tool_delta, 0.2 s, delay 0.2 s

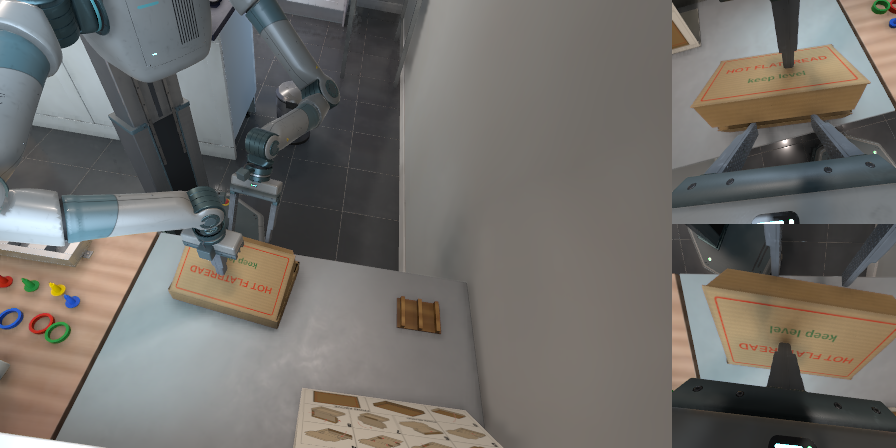R -197 845 448, 0 100 0, 97 0 -24, 0. L -142 848 572, -12 87 -48, -97 0 23, 99. Base. Camera 1757, 10 80 59, 99 -12 0

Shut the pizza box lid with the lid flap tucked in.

R503499505500500500501 L512501511500500500500 B500500500
